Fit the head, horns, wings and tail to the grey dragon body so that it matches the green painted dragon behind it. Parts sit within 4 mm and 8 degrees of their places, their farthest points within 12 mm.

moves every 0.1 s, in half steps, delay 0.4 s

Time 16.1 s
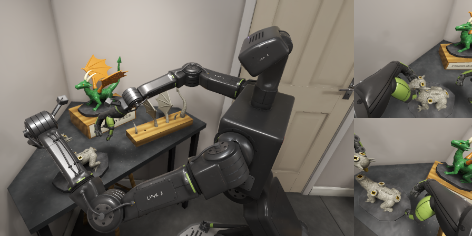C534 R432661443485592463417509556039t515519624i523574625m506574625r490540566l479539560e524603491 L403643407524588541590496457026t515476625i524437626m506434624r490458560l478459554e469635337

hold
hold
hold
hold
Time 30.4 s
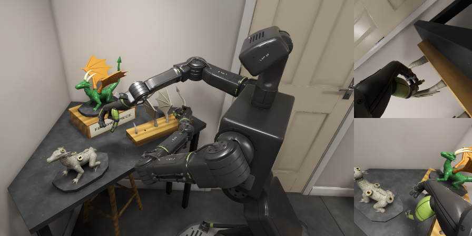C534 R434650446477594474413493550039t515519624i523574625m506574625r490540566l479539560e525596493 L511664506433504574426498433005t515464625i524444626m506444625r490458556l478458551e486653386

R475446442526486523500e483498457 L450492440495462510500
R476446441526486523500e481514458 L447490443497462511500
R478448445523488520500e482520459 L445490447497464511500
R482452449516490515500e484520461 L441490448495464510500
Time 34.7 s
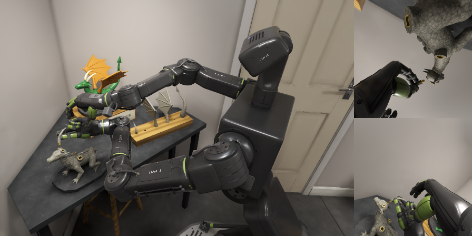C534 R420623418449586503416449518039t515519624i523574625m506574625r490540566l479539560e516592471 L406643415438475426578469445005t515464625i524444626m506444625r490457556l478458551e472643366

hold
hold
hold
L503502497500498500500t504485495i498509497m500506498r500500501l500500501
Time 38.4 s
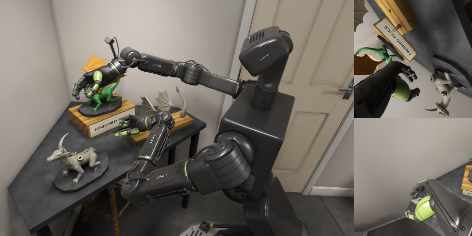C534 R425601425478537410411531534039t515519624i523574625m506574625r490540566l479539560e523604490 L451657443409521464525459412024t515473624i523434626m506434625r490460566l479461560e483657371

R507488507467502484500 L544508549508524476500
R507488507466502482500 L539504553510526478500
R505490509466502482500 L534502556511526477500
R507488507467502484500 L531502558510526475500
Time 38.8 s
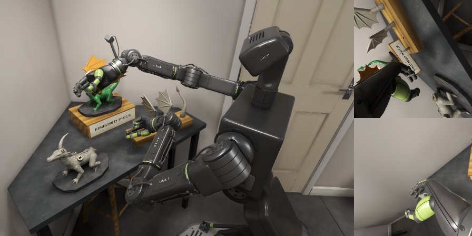C534 R426598427480515403416548525039t515519624i523574625m506574625r490540566l479539560e524609491 L463662450410540483501464407024t515473624i523434626m506434625r490460566l479461560e486660371

R507488507467502484500 L526502562511524477500
R507488507467500484500 L514512570510520481500
R507490507466500482500 L501522577507518483500
R505490506467502484500 L484530554505510490500
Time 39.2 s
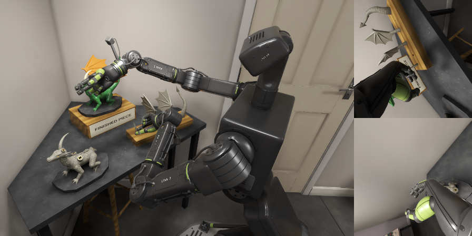C534 R427595428478492403423563512039t515519624i523574625m506574625r490540566l479539560e525614492 L471664463417556503478472407024t515473624i523434626m506434625r490460566l479461560e488661375

R505490506467502484500 L471532528503504497500
R505488506466500482500 L478522509
R507488505466500482500
R507488505468502483500
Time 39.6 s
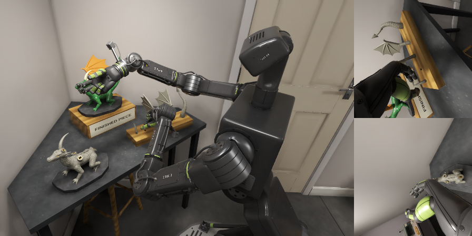C534 R428592430475471408432573495039t515519624i523574625m506574625r490540566l479539560e526619492 L474668479427566517461481410024t515473624i523434626m506434625r490460566l479461560e489659381

R507490507468502483500
R507490507467500481500
R507490507466500482500
R507488507467500484500
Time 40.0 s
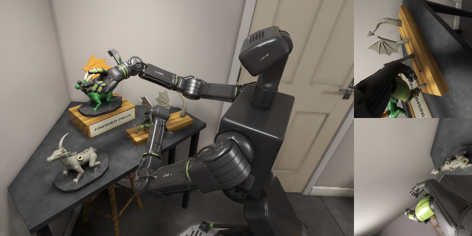C534 R428590432469452418441577477039t515519624i523574625m506574625r490540566l479539560e527624492 L470673481427566518461482410024t515473624i523434626m506434625r490460566l479461560e489659381

R507488507467500481500
R507490507467500481500
R505490506470500484500
R504494504481500490500
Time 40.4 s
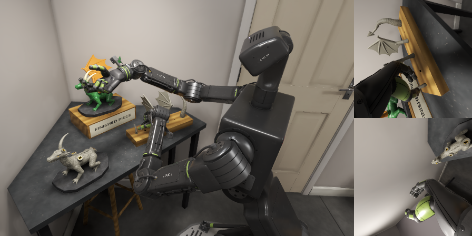C534 R429587435461438432451576458039t515519624i523574625m506574625r490540566l479539560e529628492 L470673481427566518461482410024t515473624i523434626m506434625r490460566l479461560e489659381

hold
hold
hold
hold
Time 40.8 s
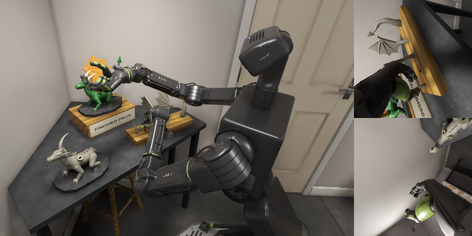C534 R429585437453429447460570441039t515519624i523574625m506574625r490540566l479539560e530631492 L470673481427566518461482410024t515473624i523434626m506434625r490460566l479461560e489659381

hold
R502496496
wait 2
R503498497
hold
R503498497499500499500
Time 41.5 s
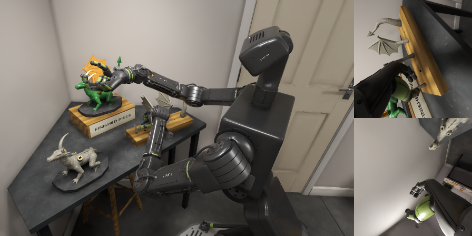C534 R429585437453429448461570440039t515519624i523574625m506574625r490540566l479539560e530631492 L470673481427566518461482410024t515473624i523434626m506434625r490460566l479461560e489659381

R504496502486500494500
R505492506474500486500
R506490510467500481500
R506490510466498482500
R505490509466498482500
R505490509466498482500
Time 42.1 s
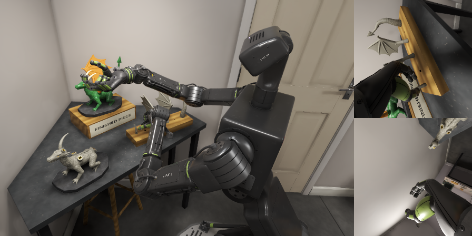C534 R429585438450427453463567436039t515519624i523574625m506574625r490540566l479539560e531633492 L470673481427566518461482410024t515473624i523434626m506434625r490460566l479461560e489659381

R506490510467500481500
R506490510468500483500
R505490509467498484500
R504494510467498484500
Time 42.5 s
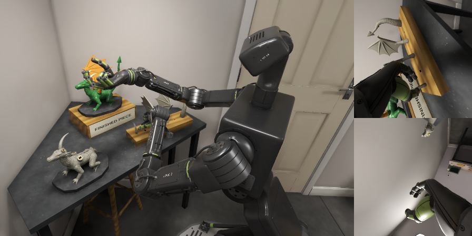C534 R429583441440425472472553420039t515519624i523574625m506574625r490540566l479539560e532636493 L470672481427566518461482410024t515473624i523434626m506434625r490460566l479461560e489659381

R504492510467498484500
R505492512466498482500
R505494512466498482500
R505494512467498484500
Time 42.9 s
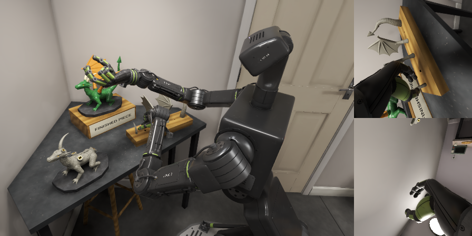C534 R430581444431428490478534409039t515519624i523574625m506574625r490540566l479539560e534637494 L470672481427566518461482410024t515473624i523434626m506434625r490460566l479461560e489659381

R504494513467498484500
R502496511467498484500
R504496510467498484500
R502496511467498484500
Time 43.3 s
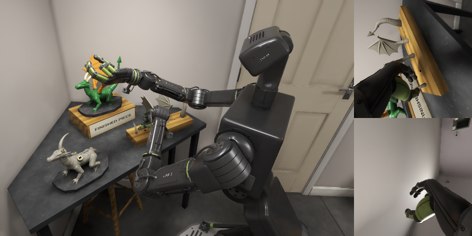C534 R430581448422437506482513402039t515519624i523574625m506574625r490540566l479539560e535637496 L470673481427566518461482410024t515473624i523434626m506434625r490460566l479461560e489659381

R502496511465498485500
R504498513465500485500
R502500511465498485500
R501500513467498484500
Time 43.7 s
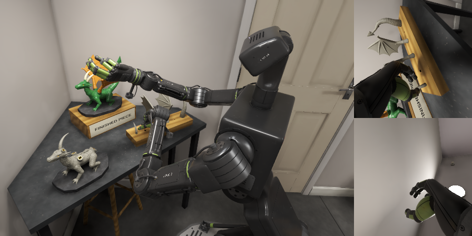C534 R430581451415450519484489402039t515519624i523574625m506574625r490540566l479539560e536635498 L470673481427566518461482410024t515473624i523434626m506434625r490460566l479461560e489659381

R501500513465498485500
R502500511465500485500
R501502510465498485500
R499500511467498487500
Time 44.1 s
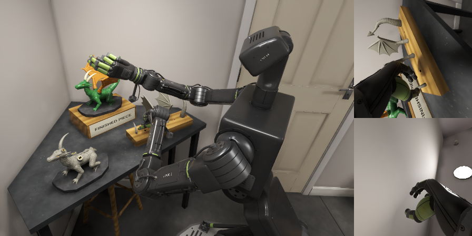C534 R430582455410466529483466408039t515519624i523574625m506574625r490540566l479539560e537635499 L470672481427566518461482410024t515473624i523434626m506434625r490460566l479461560e489659381

R501502513465500485500
R501504513465500485500
R501504513464500487500
R499504511464500487500
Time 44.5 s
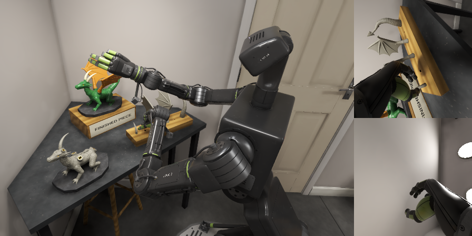C534 R429583458407484534479446419039t515519624i523574625m506574625r490540566l479539560e536635498 L470672481427566518461482410024t515473624i523434626m506434625r490460566l479461560e489659381

R498506510467500487500
R499506511467500487500
R499506511465500488500e495502491
R499506511465500488500e495502491
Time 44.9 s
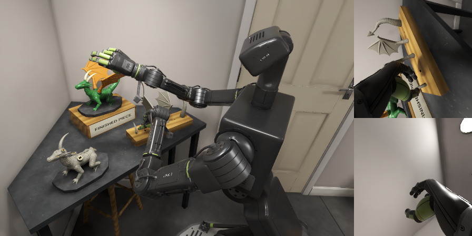C534 R429585461407504536473428436039t515519624i523574625m506574625r490540566l479539560e535637496 L470673481427566518461482410024t515473624i523434626m506434625r490460566l479461560e489659381

R499506511464500487500
R498508513465502485500
R498510513465502485500
R496514514465502488500
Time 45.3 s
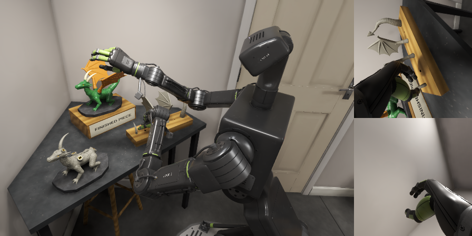C534 R428587464408521532466417456039t515519624i523574625m506574625r490540566l479539560e534638494 L470672481427566518461482410024t515473624i523434626m506434625r490460566l479461560e489659381

R495518515465502488500e496506490
R495524518467502487500e500494506
R495528521471502488500e505498509
R495534521479502492500e508510503
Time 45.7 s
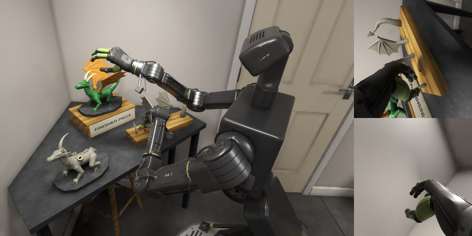C534 R428591467411538525457412479039t515519624i523574625m506574625r490540566l479539560e533639491 L470673481427566518461482410024t515473624i523434626m506434625r490460566l479461560e489659381

R496522514489502497500
R501506504
hold
hold
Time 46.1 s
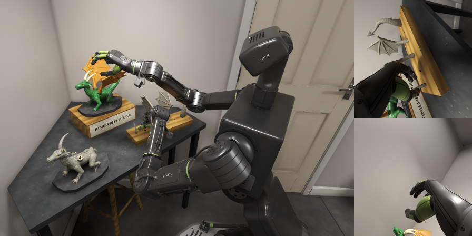C534 R426597471415550515449414500039t515519624i523574625m506574625r490540566l479539560e534640492 L470672481427566518461482410024t515473624i523434626m506434625r490460566l479461560e489659381

hold
hold
hold
L500498497
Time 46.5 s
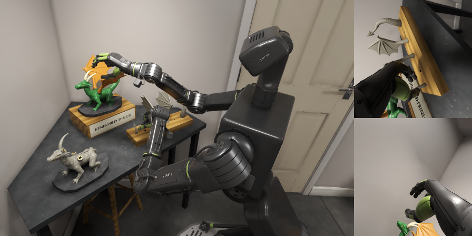C534 R426599472415551515449414503039t515519624i523574625m506574625r490540566l479539560e534641492 L470673481427566518461482410024t515473624i523434626m506434625r490460566l479461560e489659381

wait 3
L484510503
L468520507t500499500i500501500
L463524506t500495499i500503499m500502499r500500499l500500499
L470522505t500497500i500502500m500502500r499500500l501500500
L484514503t500496499i500502499r500500499
L497504500t501493498i500504499m500503499r500500497l500499498
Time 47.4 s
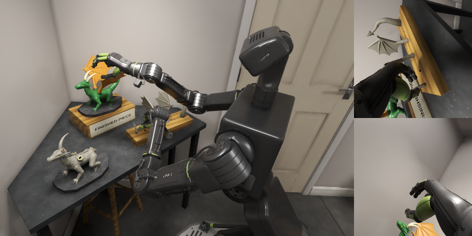C534 R426599472415551515449414503039t515519624i523574625m506574625r490540566l479539560e534641492 L468674482427566518461482410024t515473624i523434626m506434625r490460566l479461560e489659381

Lt500501500i501500500m500501500r501500500l500499500
Lt500499501i500503501m500504501r500500501l500500501
Lm500503501
Lt500497500i500505500m500505500
